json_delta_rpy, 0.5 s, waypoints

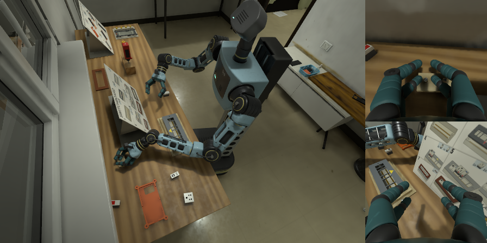R 469 -78 152, 35 76 -55, 91 -42 1, 63, tips 19 -40 131, 19 40 131, -19 40 131, -19 -40 131. L 665 294 45, 80 29 -52, 34 -94 0, 15, tips 19 16 131, 19 -15 131, -19 -15 131, -19 18 132. Base. Camera 462 680 933, -15 -56 -81, -99 13 9

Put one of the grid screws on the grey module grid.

{"right": {"position": {"x": -0.2, "y": -0.2, "z": 0.0}, "thumb": {"thumb_x": 0.0, "thumb_y": -0.3, "thumb_z": 0.2}, "index": {"index_x": 0.0, "index_y": 0.4, "index_z": 0.0}, "middle": {"middle_x": 0.0, "middle_y": 0.0, "middle_z": 0.1}, "ring": {"ring_x": 0.0, "ring_y": 0.3, "ring_z": 0.2}}, "left": {"position": {"x": -1.2, "y": -0.3, "z": -1.9}, "rotation": {"roll": 0.0, "pitch": 0.0, "yaw": 0.1}, "thumb": {"thumb_x": 0.0, "thumb_y": -0.1, "thumb_z": 0.0}, "index": {"index_x": 0.0, "index_y": -0.4, "index_z": 0.1}, "middle": {"middle_x": 0.0, "middle_y": -0.5, "middle_z": 0.3}, "ring": {"ring_x": 0.0, "ring_y": -2.6, "ring_z": -1.1}}}
